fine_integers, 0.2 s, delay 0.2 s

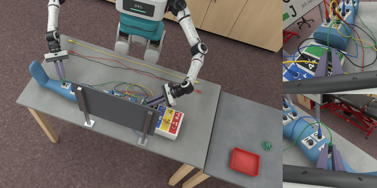R 675 -309 124, 68 44 -59, 54 -84 0, 11. L 665 221 98, 38 -74 -56, -89 -45 -1, 11. Base. Camera 1360 262 1449, -48 -6 -87, -26 96 8
67458,-30938,12391,-24882,-7249,-12707,1132,66525,22052,9794,20485,-12722,10996,1091,0,0,0

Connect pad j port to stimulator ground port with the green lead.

67470,-30928,11971,-25045,-7305,-12530,0,66544,22026,9375,20627,-12739,10750,18,14,-2,-1
